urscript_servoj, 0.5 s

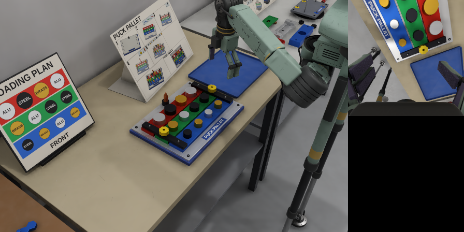R joints -106 110 58 116 56 107 91, 492 229 204, 0 0 -100, 92 -39 0, 120. Torso joints 617. Base. Camera -58 1260 985, 45 -61 -66, -80 -60 1
servoj([-1.8452, 1.9255, 1.0186, 2.0308, 0.9811, 1.8591, 1.5945])
rq_move(1)
set_torso([0.617])
set_base([0.000, 0.000, 0.0000])

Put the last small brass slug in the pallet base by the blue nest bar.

halt
